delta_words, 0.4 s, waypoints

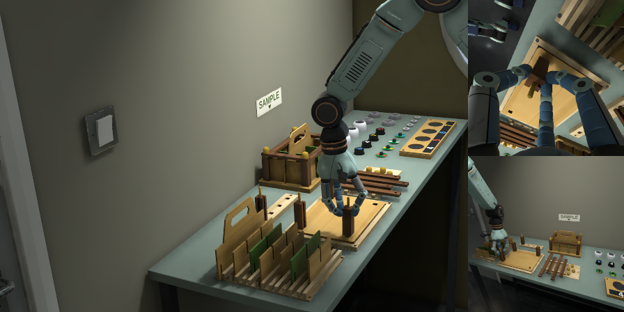R 206 682 1410, 9 100 -4, -87 10 48, 13, tips 0 -30 147, 7 4 146, -5 4 146. Base. Camera 772, -3 35 94, 100 8 0

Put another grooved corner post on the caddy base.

R down 7 tipaway 0 close 12t500508498i492495495m508495495 B500500500
